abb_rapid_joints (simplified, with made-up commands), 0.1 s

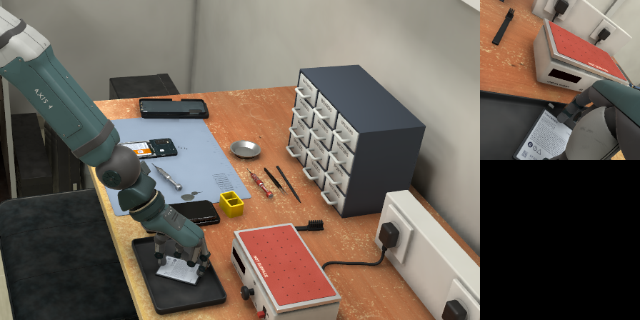R joints -16 37 102 4 9, 643 189 21, -1 10 -100, 99 15 0, 40, tips 16 9 125, 15 83 126, 6 45 63. Torso joints 485. Camera 1101 -746 910, -31 79 -53, 90 42 10
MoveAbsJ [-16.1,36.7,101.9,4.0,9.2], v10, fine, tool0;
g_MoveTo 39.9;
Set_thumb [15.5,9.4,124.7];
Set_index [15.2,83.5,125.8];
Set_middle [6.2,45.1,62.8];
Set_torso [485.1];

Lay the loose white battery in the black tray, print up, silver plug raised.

MoveAbsJ [-15.9,36.3,102.3,4.0,9.0], v20, fine, tool0;
g_MoveTo 24.8;
Set_thumb [16.3,34.0,121.1];
Set_index [17.1,59.3,122.2];
Set_middle [6.2,45.2,62.7];
